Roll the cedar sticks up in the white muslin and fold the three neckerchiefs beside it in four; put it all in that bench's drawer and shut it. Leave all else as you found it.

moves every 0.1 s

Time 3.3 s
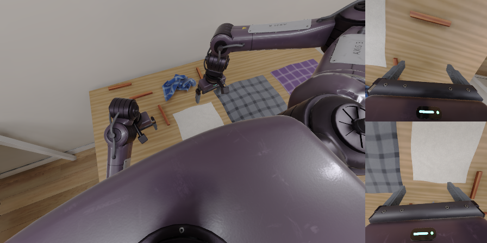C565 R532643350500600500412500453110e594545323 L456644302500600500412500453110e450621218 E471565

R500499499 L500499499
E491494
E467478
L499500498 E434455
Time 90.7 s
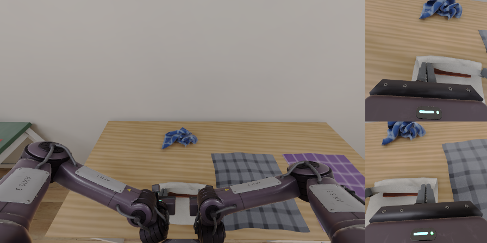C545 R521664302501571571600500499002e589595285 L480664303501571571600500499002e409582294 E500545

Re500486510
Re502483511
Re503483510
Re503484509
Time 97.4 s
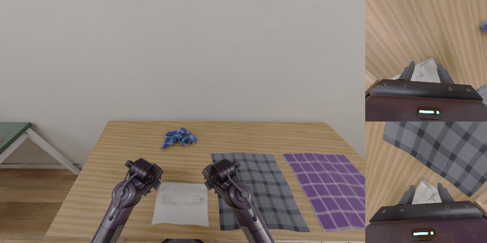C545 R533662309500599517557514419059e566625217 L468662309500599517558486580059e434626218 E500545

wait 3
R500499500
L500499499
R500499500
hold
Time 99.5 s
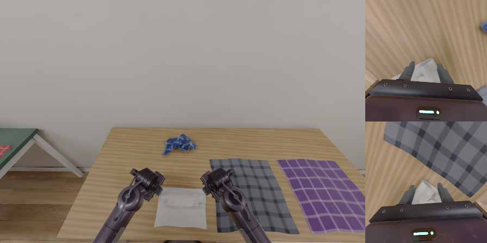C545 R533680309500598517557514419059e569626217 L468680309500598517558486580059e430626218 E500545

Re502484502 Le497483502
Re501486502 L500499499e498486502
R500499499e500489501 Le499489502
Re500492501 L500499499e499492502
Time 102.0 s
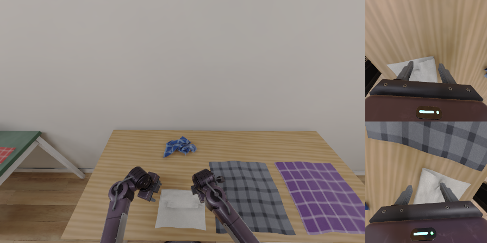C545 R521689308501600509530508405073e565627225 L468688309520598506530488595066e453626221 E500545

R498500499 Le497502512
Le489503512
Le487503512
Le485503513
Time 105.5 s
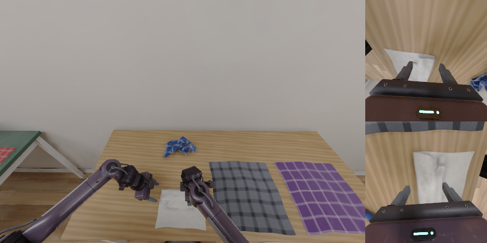C545 R509691307500600500499500400085e557628231 L467689309543590500501500600069e398611248 E500545

hold
R501500499
R501503499
R501506499
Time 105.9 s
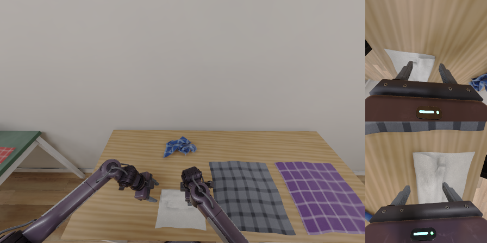C545 R509692307500600500499500400085e557628231 L467689309543590500501500600069e398611248 E500545

R501509499
R501510499
R501510499
R500510500
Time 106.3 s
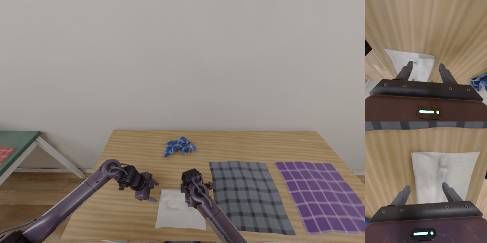C545 R509696307500600500499500400085e556628231 L467689309543590500501500600069e398611248 E500545

R500510500
R501510500
R501509500
R501507500
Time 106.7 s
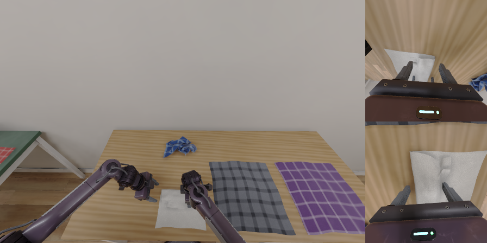C545 R509701308500600500499500400085e554628232 L467689309543591500501500600069e398611248 E500545

R501504499
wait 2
R501499499500500500497
hold
R501499499
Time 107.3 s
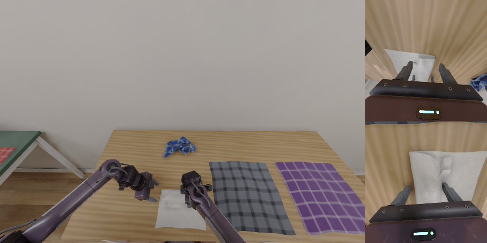C545 R509702308500600500499500400085e554628232 L467689309543590500501500600069e398611248 E500545

hold
R501500499501500500497
R501500499501500500497
hold
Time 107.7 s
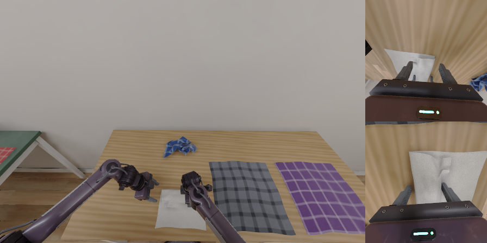C545 R509702308500600500499500400079e554628231 L467689309543590500501500600069e398611248 E500545

R501499499500500500497
hold
R501499499500500500497
hold
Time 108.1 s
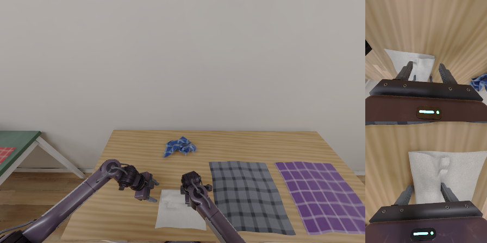C545 R509702308500600500499500400073e554628231 L467689309543590500501500600069e398611248 E500545

R501500498500500501497
hold
R500499498500500500497
hold
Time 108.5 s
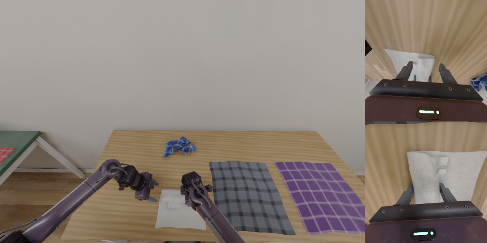C545 R509702307500600500499500400067e554628231 L467689309543590500501500600069e398611248 E500545

R501500499500500500497
hold
R501499499500500500497
hold
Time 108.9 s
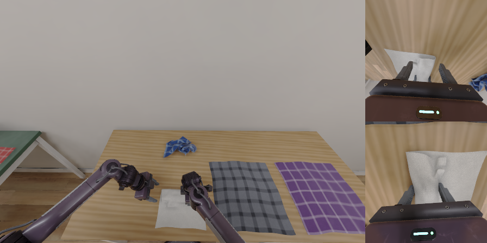C545 R509702307500600500499500400062e554628231 L467689309543591500501500600069e398611248 E500545

hold
R501500499
R501500499500500500497
hold
R501499499500500500497
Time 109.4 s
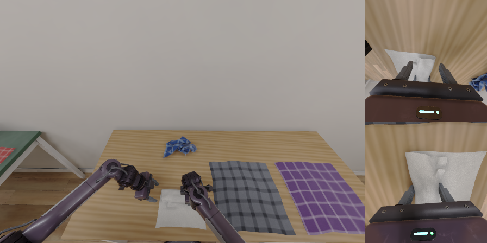C545 R509702307500600500499500400061e554628231 L467689309543590500501500600069e398611248 E500545

hold
hold
hold
hold
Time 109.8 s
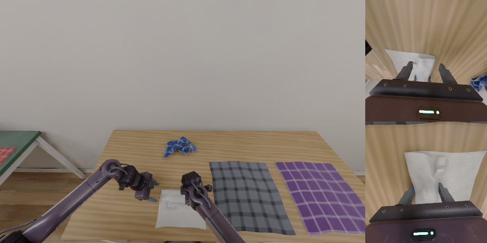C545 R509702307500600499499499400061e554628231 L467689309543590500501500600069e398611248 E500545

hold
hold
hold
hold
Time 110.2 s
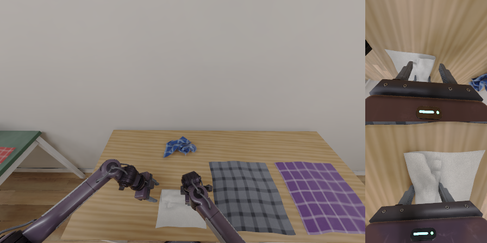C545 R509702307500600499499499400060e554628231 L467689309543590500501500600069e398611248 E500545

hold
hold
hold
hold
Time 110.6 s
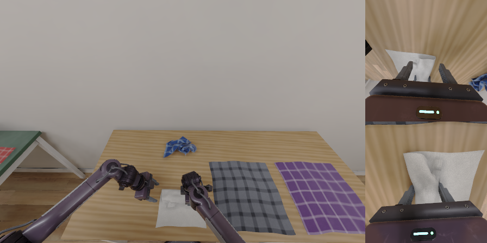C545 R509702307500600499499499400060e554628231 L467689309543590500501500600069e398611248 E500545

hold
R501500500501500500497
hold
hold
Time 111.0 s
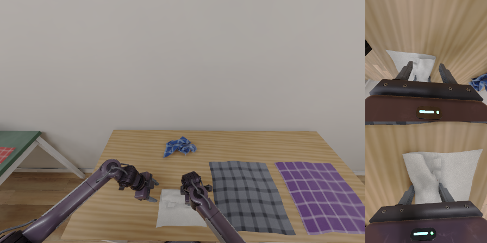C545 R509702307500600500499500400060e554628231 L467689309543590500501500600069e398611248 E500545

hold
hold
hold
hold
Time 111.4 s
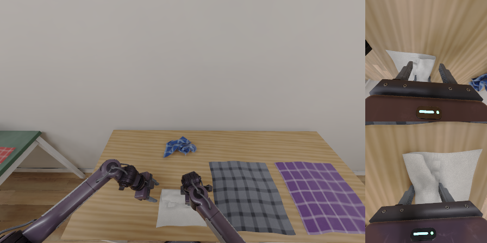C545 R509702307500600500499500400060e555628231 L467689309543590500501500600069e398611248 E500545

hold
hold
hold
hold
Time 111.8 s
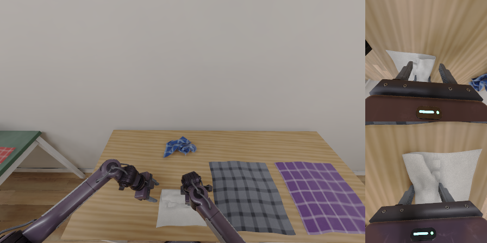C545 R509702307500600500499500400060e554628231 L467689309543590500501500600069e398611248 E500545

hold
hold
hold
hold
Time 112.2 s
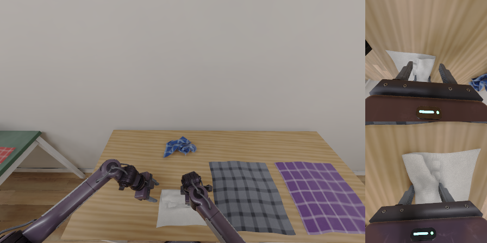C545 R509702307500600500499500400060e555628231 L467689309543590500501500600069e398611248 E500545

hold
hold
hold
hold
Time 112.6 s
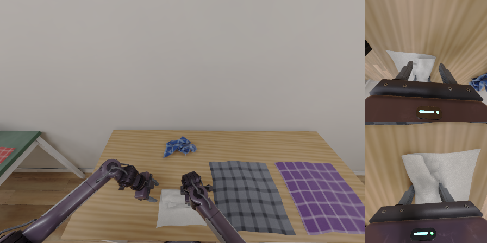C545 R509702307500600500499500400060e555628231 L467689309543590500501500600069e398611248 E500545

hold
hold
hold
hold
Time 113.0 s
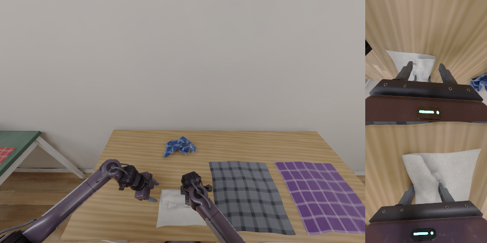C545 R509702307500600500499500400060e555628231 L467689309543590500501500600069e398611248 E500545

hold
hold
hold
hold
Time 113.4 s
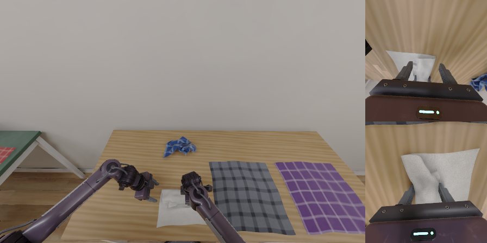C545 R509702307500600500499500400060e555628231 L467689309543591500501500600069e398611248 E500545

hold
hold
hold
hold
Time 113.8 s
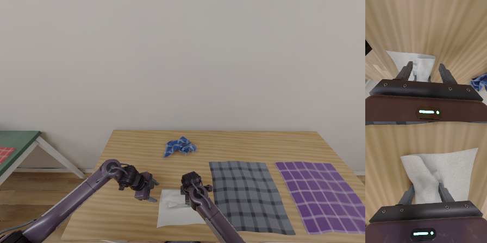C545 R509702307500600500499500400060e555628231 L467689309543591500501500600069e398611248 E500545

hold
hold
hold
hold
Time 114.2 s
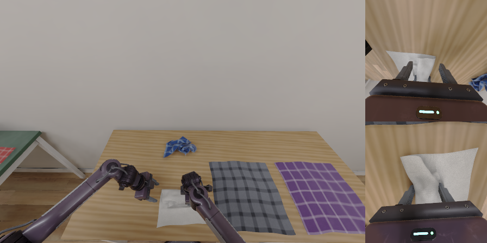C545 R509702307500600500499500400060e555628231 L467689309543590500501500600069e398611248 E500545

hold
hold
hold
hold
